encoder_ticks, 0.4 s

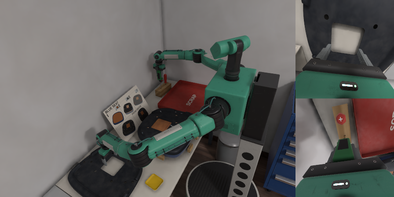R joints 89 36 -95 45 93 -85 -76, 778 -433 958, 0 0 -100, -100 9 0, 42. L joints 75 56 -93 72 87 -72 14, 648 490 818, 0 -1 -100, 4 100 -1, 88. Torso joints 645. Base. Camera -120 1047 1877, 49 -67 -56, -84 -53 -10
3061,2457,966,2558,3109,1075,1186,42,2900,2690,989,2869,3038,1226,2210,88,645,0,0,2048

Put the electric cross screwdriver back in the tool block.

3019,2447,975,2537,3097,1109,1176,32,2862,2683,988,2854,3024,1264,2212,88,645,0,0,2048
